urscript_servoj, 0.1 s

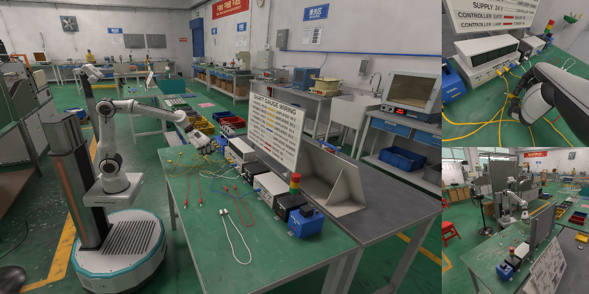R joints -12 1 107 -43 48 68, 662 81 902, 20 25 -95, 72 -69 -3, 0, tips 25 52 155, 27 78 157, 9 64 89, -15 61 79, -31 59 72. Torso joints 295. Base. Camera 726 -1218 1554, 2 91 -42, 100 -2 0
servoj([-0.2110, 0.0204, 1.8691, -0.7564, 0.8336, 1.1812])
rq_move(255)
set_thumb([0.025, 0.052, 0.155])
set_index([0.027, 0.078, 0.157])
set_middle([0.009, 0.064, 0.089])
set_ring([-0.015, 0.061, 0.079])
set_little([-0.031, 0.059, 0.072])
set_torso([0.295])
set_base([0.000, 0.000, 0.0000])

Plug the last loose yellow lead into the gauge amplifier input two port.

servoj([-0.2154, 0.0492, 1.8572, -0.7984, 0.8199, 1.2294])
set_thumb([0.028, 0.065, 0.149])
set_index([0.029, 0.065, 0.150])
set_little([-0.030, 0.059, 0.072])
set_base([0.000, 0.000, -0.0001])
